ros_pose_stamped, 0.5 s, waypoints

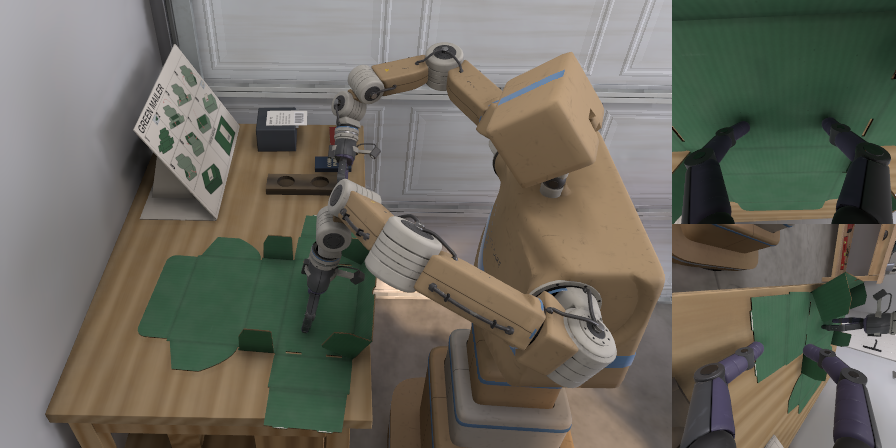R 420 -280 880, 3 77 -64, 3 64 77, 46, tips 0 -32 146, 0 30 147. L 467 26 838, 22 -1 -98, 2 100 0, 85, tips 0 53 146, 0 -48 145. Base. Camera 362 853 1825, 5 -74 -67, -100 -7 1
right_pose: {position: {x: 0.4195, y: -0.2805, z: 0.8800}, orientation: {x: 0.019, y: 0.905, z: 0.424, w: 0.008}}
right_gripper: {position: 0.0460}
right_thumb: {thumb_x: 0.0000, thumb_y: -0.0321, thumb_z: 0.1463}
right_index: {index_x: 0.0000, index_y: 0.0304, index_z: 0.1467}
left_pose: {position: {x: 0.4670, y: 0.0261, z: 0.8376}, orientation: {x: 0.012, y: 0.994, z: -0.002, w: 0.109}}
left_gripper: {position: 0.0847}
left_thumb: {thumb_x: 0.0000, thumb_y: 0.0531, thumb_z: 0.1457}
left_index: {index_x: 0.0000, index_y: -0.0483, index_z: 0.1451}
base: {forward: 0.0000, left: 0.0000, turn_left: 0.000}

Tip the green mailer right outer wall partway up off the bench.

right_pose: {position: {x: 0.4202, y: -0.2790, z: 0.8727}, orientation: {x: 0.018, y: 0.907, z: 0.421, w: 0.008}}
right_gripper: {position: 0.0465}
right_thumb: {thumb_x: 0.0000, thumb_y: -0.0319, thumb_z: 0.1462}
right_index: {index_x: 0.0000, index_y: 0.0307, index_z: 0.1468}
left_pose: {position: {x: 0.4663, y: 0.0267, z: 0.8280}, orientation: {x: 0.016, y: 0.994, z: -0.004, w: 0.105}}
left_gripper: {position: 0.0842}
left_thumb: {thumb_x: 0.0000, thumb_y: 0.0490, thumb_z: 0.1455}
left_index: {index_x: 0.0000, index_y: -0.0501, index_z: 0.1463}
base: {forward: 0.0000, left: 0.0001, turn_left: 0.000}
